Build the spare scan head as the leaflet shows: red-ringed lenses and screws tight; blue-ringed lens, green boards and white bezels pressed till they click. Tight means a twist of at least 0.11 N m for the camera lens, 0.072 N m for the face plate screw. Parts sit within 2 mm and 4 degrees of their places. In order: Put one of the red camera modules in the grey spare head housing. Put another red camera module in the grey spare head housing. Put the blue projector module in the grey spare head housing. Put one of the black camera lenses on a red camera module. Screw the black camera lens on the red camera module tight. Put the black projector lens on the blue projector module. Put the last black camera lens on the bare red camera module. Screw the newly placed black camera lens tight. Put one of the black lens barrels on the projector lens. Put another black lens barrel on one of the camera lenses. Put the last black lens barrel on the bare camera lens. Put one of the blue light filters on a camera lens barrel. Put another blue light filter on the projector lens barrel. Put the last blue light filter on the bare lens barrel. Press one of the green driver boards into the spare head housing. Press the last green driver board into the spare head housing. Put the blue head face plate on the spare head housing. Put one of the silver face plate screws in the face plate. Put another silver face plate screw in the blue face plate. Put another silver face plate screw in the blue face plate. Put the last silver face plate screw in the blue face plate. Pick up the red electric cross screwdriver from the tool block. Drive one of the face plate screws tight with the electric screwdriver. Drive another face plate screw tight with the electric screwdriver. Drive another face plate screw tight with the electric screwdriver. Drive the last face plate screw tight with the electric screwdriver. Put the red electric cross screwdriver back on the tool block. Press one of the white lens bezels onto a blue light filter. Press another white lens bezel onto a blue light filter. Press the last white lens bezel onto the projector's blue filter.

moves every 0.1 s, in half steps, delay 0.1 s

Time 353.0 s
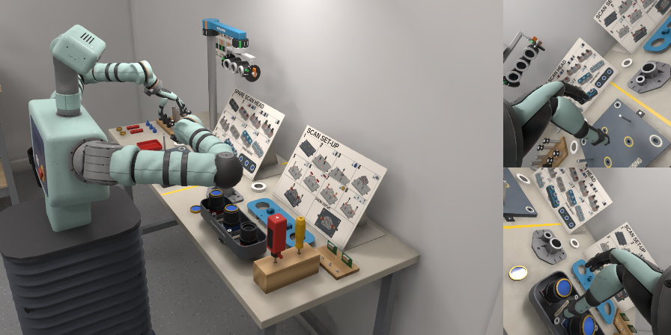C527 R467687606500600499570500571074t513492604i518578605m503579605e484642520 L424668684500600500410500457071t513503605i518419606m503418605e332633696

R453564549
R454562550t500505500
R455568546t500505500i500496500m500498500
R459572541t500501500i500499500m500500501
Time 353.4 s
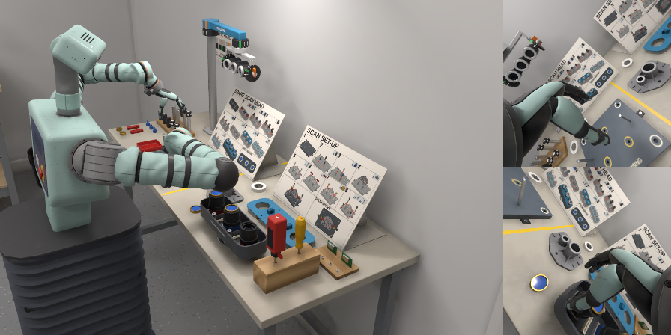C527 R457703618500600499570501571063t513501604i518576605m503577605e481653536 L424668684500600500410500457071t513503605i518419606m503418605e332633696

R470572530t500501500i500501500
R482570519i500502500m500501500
R491556508
R499540499
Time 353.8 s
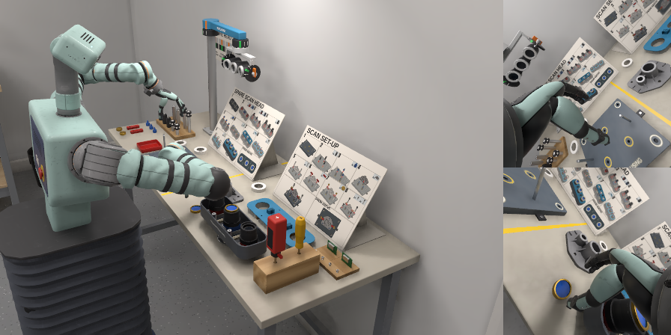C527 R451719624500600499570501571061t513502604i518576605m503577605e475665544 L424668684500600500410500457071t513503605i518419606m503418605e332633696

R499522496
R500506497
hold
R500498497
